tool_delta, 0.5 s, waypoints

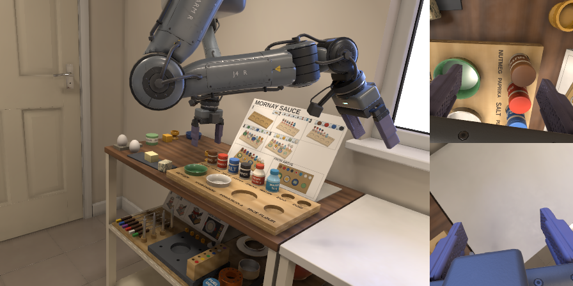R 370 158 717, 61 79 9, 25 -8 -96, 94. L -2 334 1183, 0 100 0, 81 0 59, 93. Base. Camera 453, 2 27 96, 100 -9 0

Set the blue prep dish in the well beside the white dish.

R500500500500500500500 L688574505500500528500 B500500500
